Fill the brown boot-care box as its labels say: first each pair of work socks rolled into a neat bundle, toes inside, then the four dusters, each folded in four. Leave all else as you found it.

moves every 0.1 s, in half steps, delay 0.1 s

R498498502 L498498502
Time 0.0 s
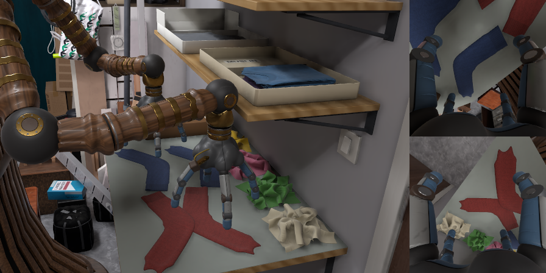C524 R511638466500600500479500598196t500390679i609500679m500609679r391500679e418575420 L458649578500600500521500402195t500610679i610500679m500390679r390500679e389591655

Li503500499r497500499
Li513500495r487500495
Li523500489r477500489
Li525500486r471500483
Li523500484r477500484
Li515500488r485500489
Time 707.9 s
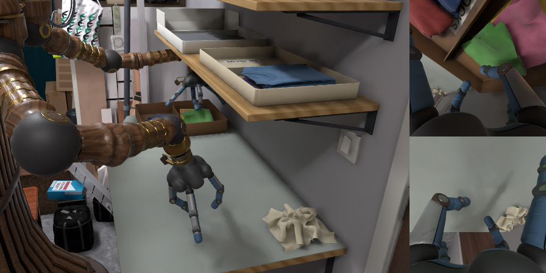C524 R503664494532594513595469493054t500463679i646500658m500537679r354500658e434568396 L498661706513589456475545586039t500520679i653500651m500461679r361500661e392603696

L506488434496500499500e497516491
L508490432494500499500e500516490
L510494431e504516486
L513496429498498500500
L513496429500496500500
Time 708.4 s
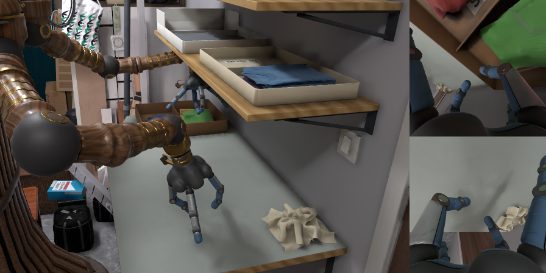C524 R503664494532594513595469493054t500463679i646500658m500537679r354500658e434568396 L500659687513588454475548584039t500520679i653500651m500461679r361500661e390610694

L513496429
L513496429500498500500
L512498431500496500500
L512498435
L512498435500498500500e514506486
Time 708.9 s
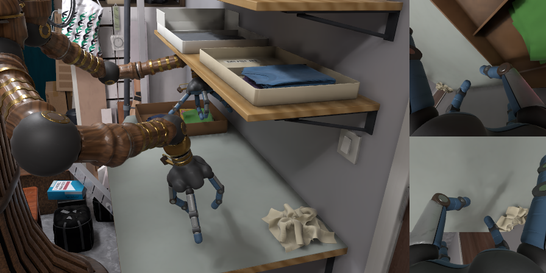C524 R503664494532594513595469493054t500463679i646500658m500537679r354500658e434568396 L505658668515588455472547584039t500520679i653500651m500461679r361500661e392616689

L509500439502496500500
L507500442504492501500
L504500444504492501500
L500502445504492501500
L498506447504492503500
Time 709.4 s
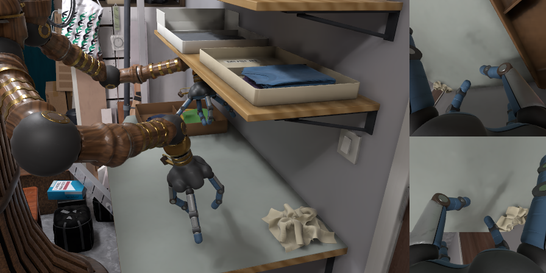C524 R503664494532594513595469493054t500463679i646500658m500537679r354500658e434568397 L508658651516590459467545583039t500520679i653500651m500461679r361500661e394619684

L495506451504492503500
L495504453504492501500e506508489
L494504457502494500500
L496504475
L497500491500500500500
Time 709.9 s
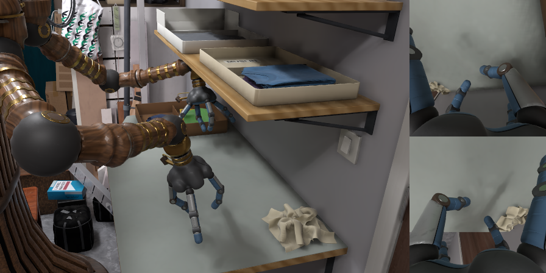C524 R503664494532594513595469493054t500463679i646500658m500537679r354500658e434567397 L507660637518591463460541582039t500520679i653500651m500461679r361500661e395623681

hold
hold
hold
hold
L497498504
hold
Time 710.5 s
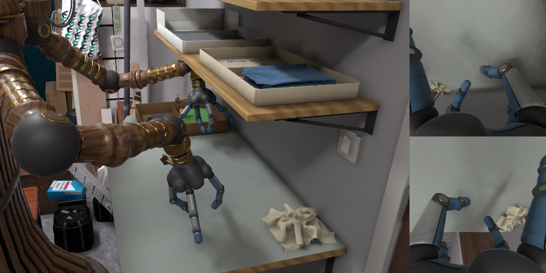C524 R503664494532594513595469493054t500463679i646500658m500537679r354500658e434567397 L507661636518591463460541582039t500520679i653500651m500461679r361500661e395623680

L498500502
hold
hold
hold
R488492488500504500500t500495500m500506500 L510498475500494498500t500516500i493500507m500504500r493500496
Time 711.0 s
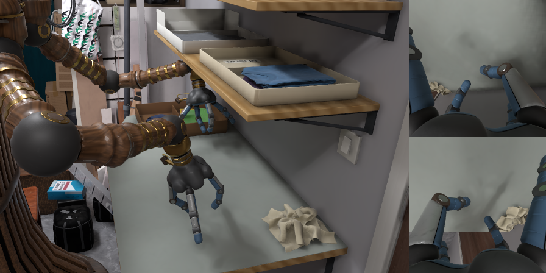C524 R503664494532594513595469493054t500463679i646500658m500537679r354500658e434567396 L507661637518591463460541582039t500520679i653500651m500461679r361500661e395623680

R478488474502510500500t500489500m500511500 L522498449498486498500t500521500m500498500
R470488469504512501500t500484500m500516500e467496479 L526500435499484496500t500522500m500492500
R466488471504514501500t500483500m500518500e465498479 L526498435499486496500t500520500i499500501m500485500r499500500
R463490476504514501500t500482500m500519500e468500483 L528500433497484495500t500519500m500482500
R460494482502514500500t500483500m500519500e468506483 L530500434497482495500t500519500m500481500
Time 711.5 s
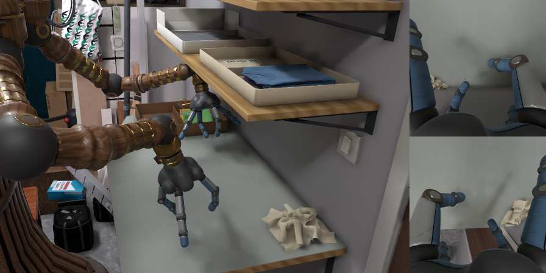C524 R496662487532594512594470482090t500445679i646500658m500554679r354500658e426567391 L514661622524590465451543576075t500547679i645500659m500452679r353500657e399626675

R457498490502510500500 L531500430499484494500t500519500m500481500
R456500497502504498500 L531498426499482494500
R455504503 L532500420497480493500m500492500e532506464
R456508508500500498500 L533498418497482493500
R461510514 L535498416495482495500
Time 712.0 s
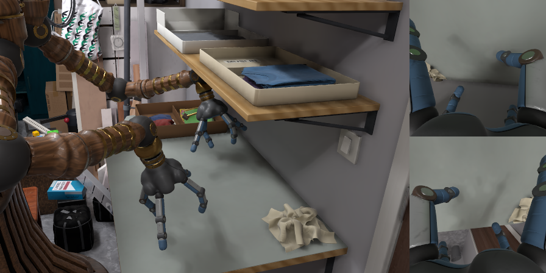C524 R484662485534593512592469476119t500431679i646500658m500570679r354500658e416570387 L524661601534588468440546565118t500569679i646500657m500431679r354500658e407628665

R465510515500500498500 L535498412495482495500
R478504509 L538498411495484495500
L538496409493486495500e544490448
L538496407492486497500e544486448
L536494406492484497500e543488442
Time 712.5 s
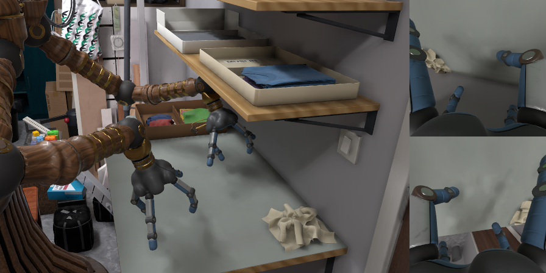C524 R479664487535593512592468476120t500431679i646500658m500570679r354500658e413574386 L535661575541586470432551553119t500569679i646500657m500431679r354500658e419627651

L536494406492484497500e542488438
R498498502 L538494409491486495500e540486437
L538494409493486495500e538484435
L535494412492486497500e538480433
L535494416492486497500e534478432
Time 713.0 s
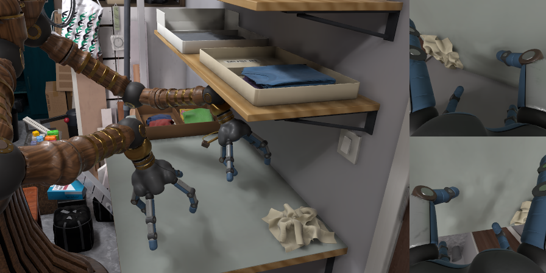C524 R479664488535593512592468476120t500431679i646500658m500570679r354500658e413574387 L546660548547583470426556538119t500569679i646500657m500431679r354500658e430623634

L536494421493486495500e532476432
L534494424495488495500
L533496428494488497500
L532500432494492497500
L534504436496496497500
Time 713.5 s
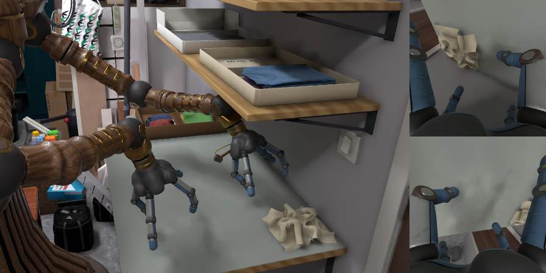C524 R479664487535593512592468476120t500431679i646500658m500570679r354500658e413574387 L557659526552580471423559526119t500569679i646500657m500431679r354500658e439616615

L533508440498496498500
L533510444498496498500
L530514446496496497500
L528512452
L516504474498498498500
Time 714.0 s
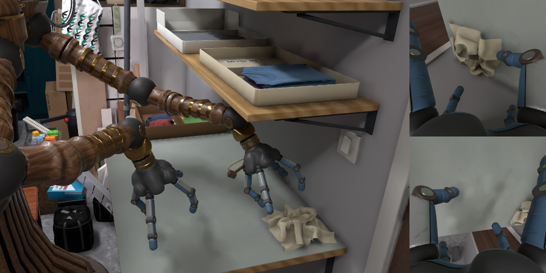C524 R479664487535593512592468476120t500431679i646500658m500570679r354500658e413574387 L566663509553579471423560522119t500569679i646500657m500431679r354500658e445607595

L505498497
hold
hold
hold
hold
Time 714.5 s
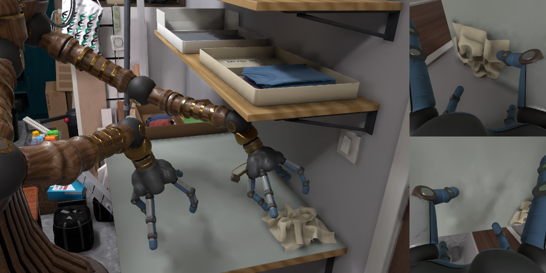C524 R479664488535593512592468476120t500431679i646500658m500570679r354500658e413574387 L568664507554579471423560521119t500569679i646500657m500431679r354500658e445604590

L498506498
L501516496
L503522496
L501524496
L498522500
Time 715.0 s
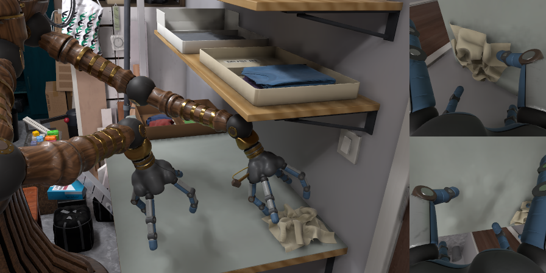C524 R479664487535593512592468476120t500431679i646500658m500570679r354500658e413574387 L569668506554579471423560521119t500569679i646500657m500431679r354500658e445603586

L496518501
L496508501
hold
Lt500502500
hold
L495500505t500503500
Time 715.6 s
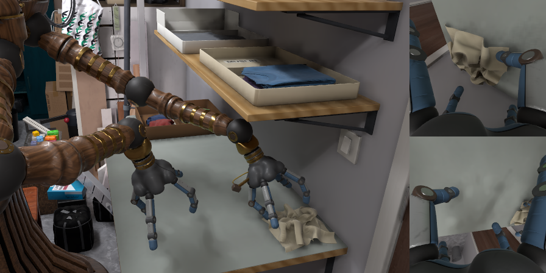C524 R479664488535593512592468476120t500431679i646500658m500570679r354500658e413574387 L569672505554579471423560521118t500568679i646500657m500431679r354500658e444603584

L485500516500498500500
L476500527502496500500e496520538
L471500534502496502500t500504500
L469500534
L469500534500496502500t500504500
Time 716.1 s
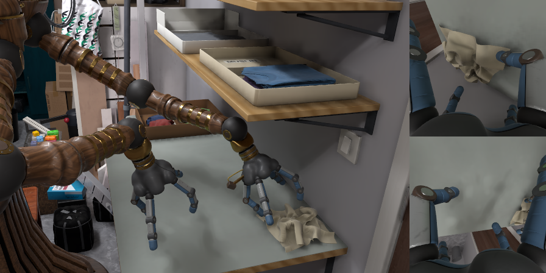C524 R479664488535593512592468476120t500431679i646500658m500570679r354500658e413574387 L565672511554580473422559519118t500569678i646500657m500431679r354500658e444608592

L471502534500496502500t500504501
L470502536499496504500
L468502538501496504500
L468502538502496502500
L468502540502496502500
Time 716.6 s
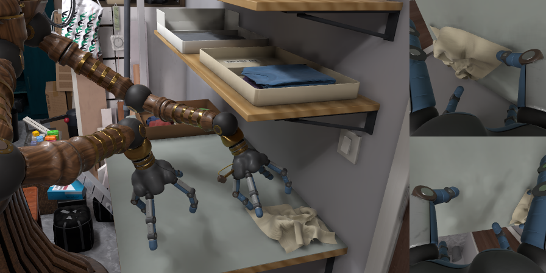C524 R479664487535593512592468476120t500431679i646500658m500570679r354500658e413574387 L557672520553581475420557516118t500569679i646500657m500431679r354500658e439616604

L467504542501496504500t500505500
L465504541501496504500e483520534
L463504543501494504500e482520536
Re504496501 L463502545501494504500
L465502547502496502500
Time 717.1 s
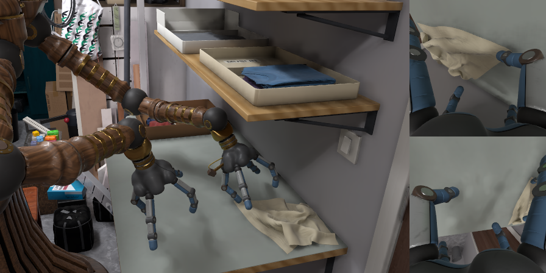C524 R479664488535593512592468476120t500431679i646500658m500570679r354500658e413574387 L548672531551583478417554513119t500569679i646500657m500431679r354500658e434624614

L465504547502496502500t500505500
L462504549501496504500
L462504551501496504500t500505501
L462504551501496504500
L464504549503496505500
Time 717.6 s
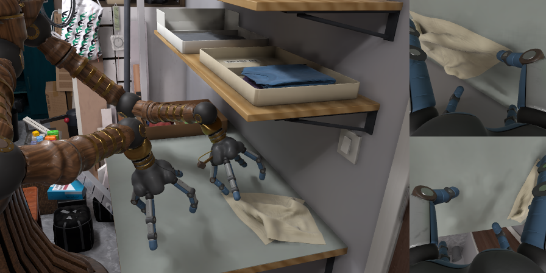C524 R479664488535593512592468476120t500431679i646500658m500570679r354500658e413574387 L538673544549585481415552510119t500569679i646500657m500431679r354500658e426631624

L477504531
hold
Lt500506500
L496502501
L495502503500500500500
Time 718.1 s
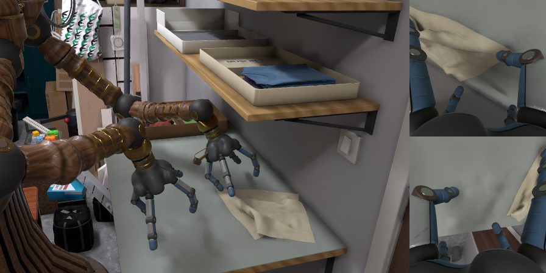C524 R479664487535593512592468476120t500431679i646500658m500570679r354500658e413574387 L535673549548586482414550509119t500569679i646500657m500431679r354500658e422634627

Le507492507
L496502501e515480520
Le522470530
Le524464532
Le526460530
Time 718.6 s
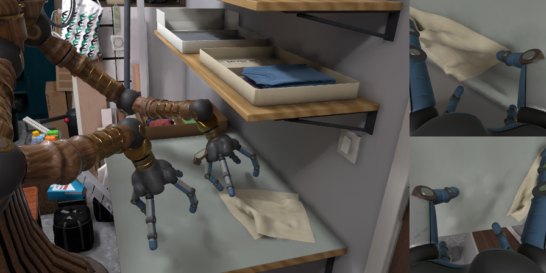C524 R479664488535593512592468476120t500431679i646500658m500570679r354500658e414574387 L535673549548586483414550509119t500569679i646500657m500431679r354500658e425630631

Le526458530
Le526456528
Lt500507501e526454526
Le527450524
Le527448522
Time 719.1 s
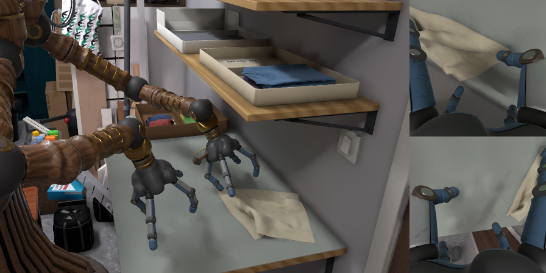C524 R479664488535593512592468476120t500431679i646500658m500570679r354500658e413574387 L535673549548586483414550509119t500570679i646500657m500431679r354500658e432618640

Le528448518
Le526450516
hold
hold
hold
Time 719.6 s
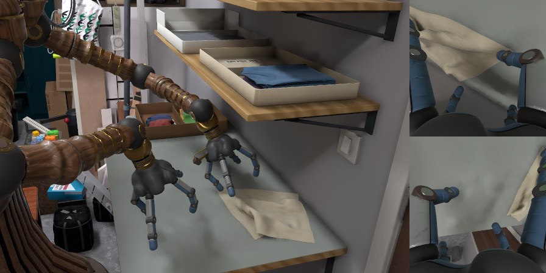C524 R479664487535593512592468476120t500431679i646500658m500570679r354500658e413574387 L535673549548586483414550509119t500570679i646500657m500431679r354500658e438606645

L482504524500498500500t500507500e491500517
L467504546502496502500e480502537
L461504557502496502500e475508545
L459506555501496504500e473510543
L461506555501496504500t500506500e474508539
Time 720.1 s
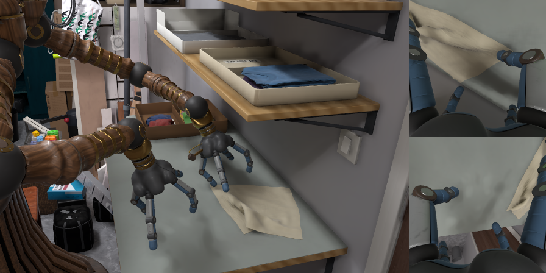C524 R479664488535593512592468476120t500431679i646500658m500570679r354500658e413574387 L528673558546587484412548506120t500570679i646500657m500431679r354500658e434606652

L464506553504496503500e472506538
L462506551504496503500e472506536
L462504551501496504500e472506536
L462504551501498504500e472504536
L462504551504500503500t500505500e470502536
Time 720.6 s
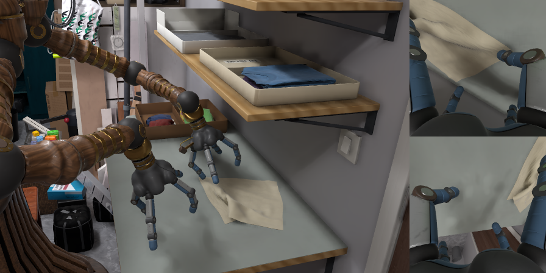C524 R479664487535593512592468476120t500431679i646500658m500570679r354500658e413574386 L519674572543589487410544503121t500571678i646500657m500431679r354500658e426608664

L464504549504500503500e471502534
L467504548502500502500t500504501e471502534
L467504546502500502500e469502532
L467504544501500504500t500503501e471500530
L467506542e471500530
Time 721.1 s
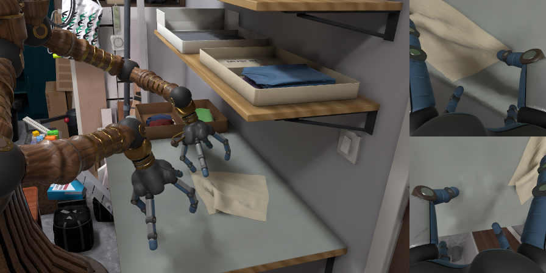C524 R479664488535593512592468476120t500431679i646500658m500570679r354500658e413574386 L510674584541591488409542503120t500571679i646500657m500431679r354500658e417608674

L467504542502500502500
L469504542
L470504540502500502500
L470504538t500504500
L472504538502500502500e474494524
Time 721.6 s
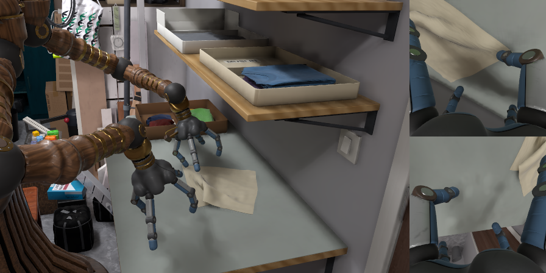C524 R479664488535593512592468476120t500431679i646500658m500570679r354500658e413574386 L502675595538592489408539503119t500569679i646500657m500431679r354500658e409608682

L472504536e476492523
L472502536502500502500
L473502534
L477502533502500500500
L485502522
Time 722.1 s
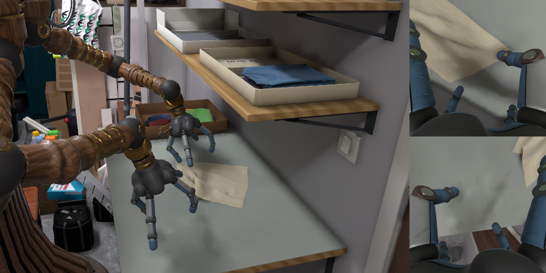C524 R479664488535593512592468476120t500431679i646500658m500570679r354500658e413574386 L495675604536593490407537503119t500570679i646500657m500431679r354500658e401607689

hold
L496502501
hold
R499498504
R505498519
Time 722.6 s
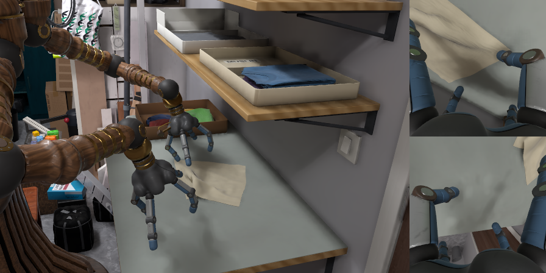C524 R479664488535593512592468476120t500431679i646500658m500570679r354500658e413574386 L494675606536593490407536503119t500570679i646500657m500431679r354500658e399607690

R513500532 Lt500503501
R520500541
R522498544e554514530
R521498548e555514535
R523498550e555516537
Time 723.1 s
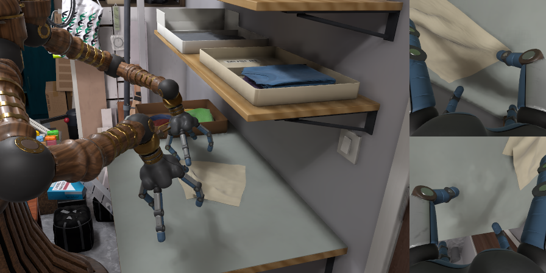C524 R484664497535593512592469476120t500431679i646500658m500570679r354500658e423577392 L494675606536593491407536503119t500570679i646500657m500431679r354500658e399607690

R526498553e557518541
R528500555e558518545 L498502502
R528500559e556520547
R528500559e553518548
R528502557e551514548 Lt500503500
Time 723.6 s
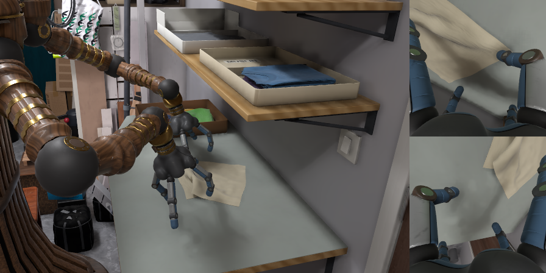C524 R492664512535593512592469476120t500431679i646500658m500570679r354500658e439582403 L494675606536593491407536503119t500570679i646500657m500431679r354500658e399607690

R528502555e547514550
R527504551e542514547
R523508548e538514546
R521510546e534514544
R522510542e528516541
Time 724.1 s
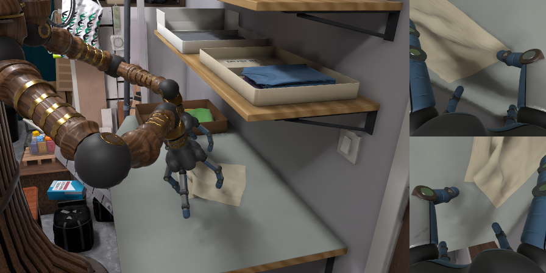C524 R500666527535593512592469476120t500431679i646500658m500570679r354500658e451585417 L494675606536593490407536503119t500570679i646500657m500431679r354500658e399607690

R521510537e525514538
R517510533e521510534
R509506522e513506520
hold
hold
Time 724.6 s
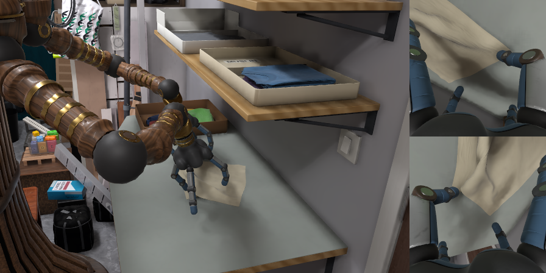C524 R505669535535593512592469476120t500431679i646500658m500570679r354500658e458588426 L494675606536593490407536503119t500570679i646500657m500431679r354500658e399607690

hold
Lt500502500
R498498500
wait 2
R500498498
hold
R498498500
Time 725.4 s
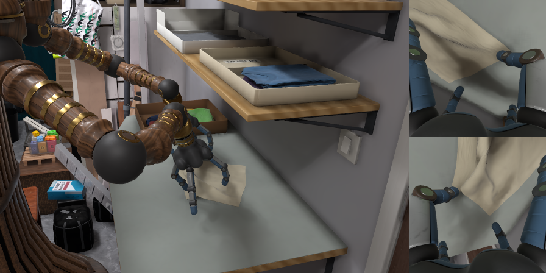C524 R505669535535593512592468476120t500431679i646500658m500570679r354500658e457588426 L494675606536593490407536503119t500569679i646500657m500431679r354500658e399607690

hold
R496506499
R494518497
R496526497
R500524498
R508518501
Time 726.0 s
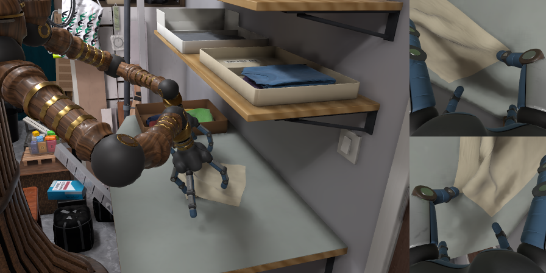C524 R505673534535593512592468476120t500431679i646500658m500570679r354500658e456591426 L494675606536593490407536503119t500569679i646500657m500431679r354500658e399607690

R515510506 Lt500503501
R513506506e509498509
R506506503
R500504500
hold
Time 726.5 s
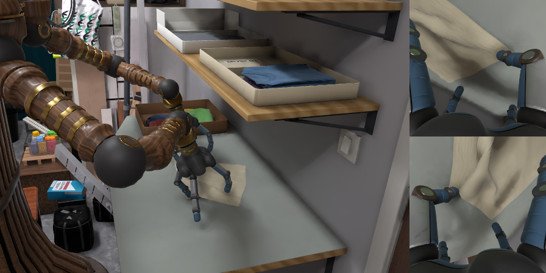C524 R508676535535593512592469476119t500431679i646500658m500570679r354500658e457592427 L494675606536593490407536503119t500570679i646500657m500431679r354500658e399607690

R500502500t500499500 Lt500503500
hold
hold
R484502500t500499500 L494502501500500500500
R466502497500500500500 L490502502
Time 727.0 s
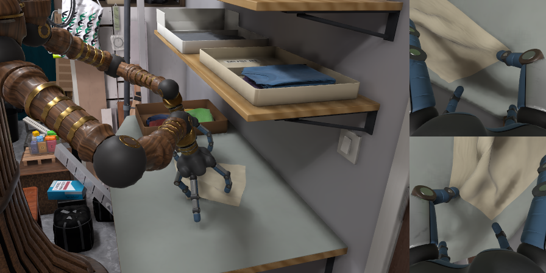C524 R508676535534593512592469476119t500431679i646500658m500570679r354500658e457592427 L494675606536593490407536503119t500570679i646500657m500431679r354500658e399607690

R458502498t500497500 L486502502
R458502498498500502500e496504497 L482502501502500500500
R458502498t500496501 L482502501502500502500
R460502498498500502500t500495501 L482502501
R460502498 L480502501t500504500
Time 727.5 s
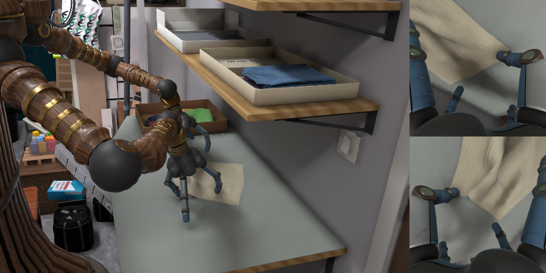C524 R498677534533594512592470476118t500432678i646500658m500570679r354500658e455593425 L491676606534593491406535503118t500569679i646500657m500431679r354500658e398607691

R458502500498500502500t500494501e500502500 L478502501500502502500
R458502498498500502500 L476502500
R458504498498500502500t500494500 L475502502502500500500t500504500
R460504498499500504500t500494500 L473502502502500502500e495496505
R460504500t500493500 L473502502e495496505
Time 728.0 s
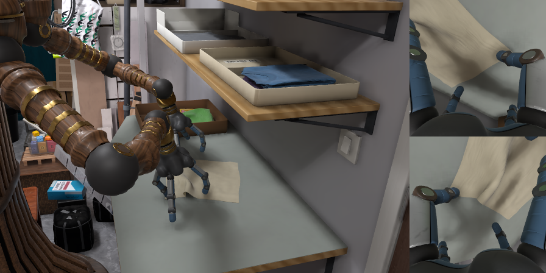C524 R488677534531594511593472476118t500432679i646500658m500570679r354500658e453595424 L485676607533594491406533504119t500569678i646500657m500431679r354500658e395607692

R460504500498500502500 L472502500501500504500e493500505
R457502502 L467502501e491500503
R457502502498500502500t500494501 L467502501502500502500t500503501
R457504502497500504500 L465502501501500504500
R457504502497498504500e503506507 L464504501
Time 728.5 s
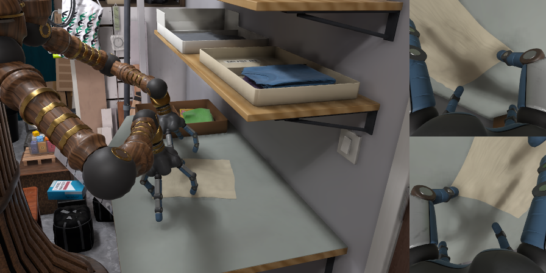C524 R477677534528595510594475476121t500430679i646500658m500570679r354500658e452597424 L478676607530595492405530504120t500570678i646500657m500431679r354500658e392607694

R457504502e503504507 L461504502501500504500
R457504502498500502500t500496500e503508509 L459504502t500503500
R457504502497500504500 L457502502500500502500
R457504504 L455504501501500504500
R459504504498500502500 L455504501501500504500
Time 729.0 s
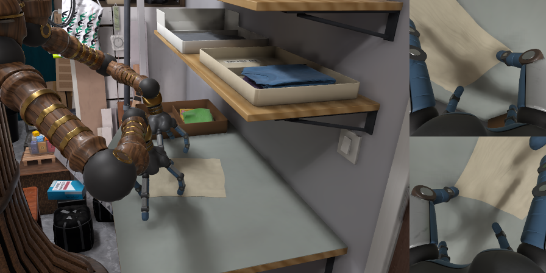C524 R466678535525596509595478477121t500430679i646500658m500570679r354500658e452599425 L467677608527596493404527504119t500569679i646500657m500431679r354500658e387607697

R459504504 L453502501501500504500e480498509
R461504502498500502500t500496501 L453502501e482496509
R473502502 L472502500
L490502500
hold
